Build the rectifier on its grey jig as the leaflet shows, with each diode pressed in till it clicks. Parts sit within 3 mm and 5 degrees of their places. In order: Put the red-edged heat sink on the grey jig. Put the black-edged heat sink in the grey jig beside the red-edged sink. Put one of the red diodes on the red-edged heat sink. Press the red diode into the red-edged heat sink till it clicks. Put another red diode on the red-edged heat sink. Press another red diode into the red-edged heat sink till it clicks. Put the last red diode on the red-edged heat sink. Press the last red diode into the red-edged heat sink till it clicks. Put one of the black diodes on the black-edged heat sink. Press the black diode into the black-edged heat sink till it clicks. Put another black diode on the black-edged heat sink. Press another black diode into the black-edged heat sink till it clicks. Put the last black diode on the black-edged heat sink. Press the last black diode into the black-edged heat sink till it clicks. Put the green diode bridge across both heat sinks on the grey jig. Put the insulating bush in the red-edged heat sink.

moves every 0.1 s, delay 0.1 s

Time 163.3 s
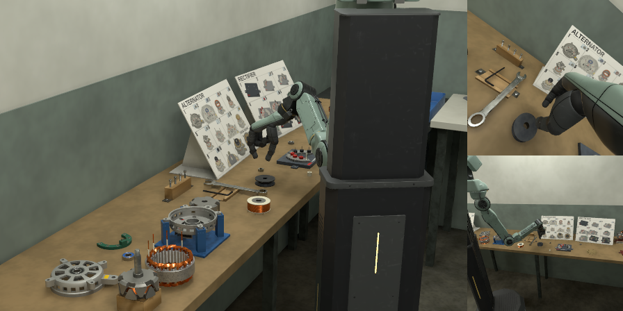C518 R527695838495600497410497544014t519532649i521579650m508553589r487549580e576667752

B505500519
B508500533
R499501501 B511500544
R498501500500499499500 B514501552
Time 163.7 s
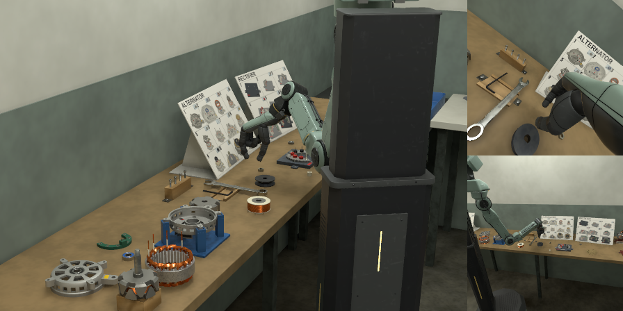C518 R517695836495600496408496538014t519532649i521579650m508553589r487549580e573667753

B515501557
B515501555
B513501550
B511501542
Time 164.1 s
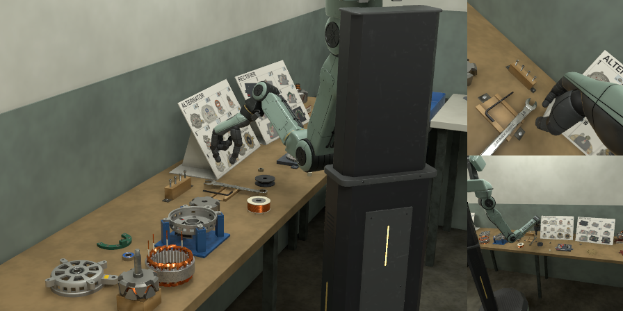C518 R493696829496600496402497522014t519532649i521579650m508553589r487549580e563667757

B508500530
R501499500 B505500516
R502499501
hold
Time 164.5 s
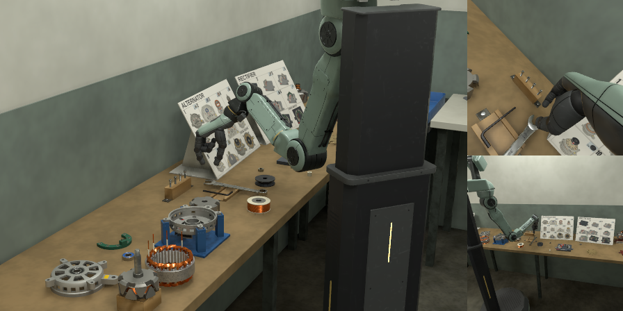C518 R482696824497600496401497514014t519532649i521579650m508553589r487549580e556667758

hold
hold
hold
R499496498500499500500 B500500500
